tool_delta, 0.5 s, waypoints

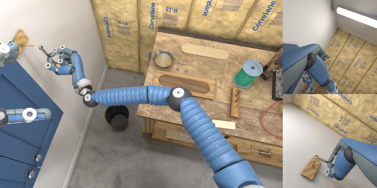R -462 902 641, -96 -3 28, 28 -2 96, 0, tips 30 58 176, 33 87 179, 11 72 101, -18 69 90. L -279 455 252, 74 38 56, 50 25 -83, 154, tips 26 17 196, 37 -167 199, 7 -168 200, -22 -169 194. Camera 1558, 0 90 43, 100 0 0

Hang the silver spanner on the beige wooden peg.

R498504523500500500501t500505498i501495497m500500501r500500500 L500500500500500500500
